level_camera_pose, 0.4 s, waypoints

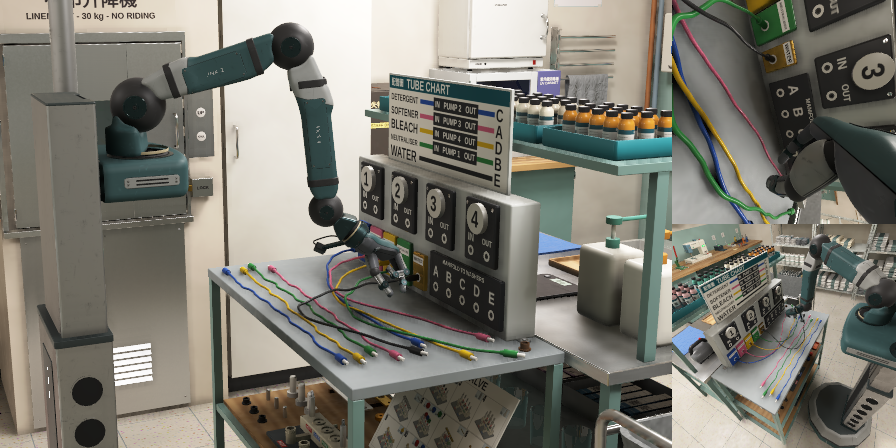R 131 615 2055, 34 85 -39, 79 -4 61, 11, tips 15 28 124, 15 65 125, 6 43 74. Camera 707, 0 22 98, 100 0 0
R533654764534585461579496561011t500500500i500500500m500500500

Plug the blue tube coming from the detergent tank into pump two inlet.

R538662746533582453582500557011
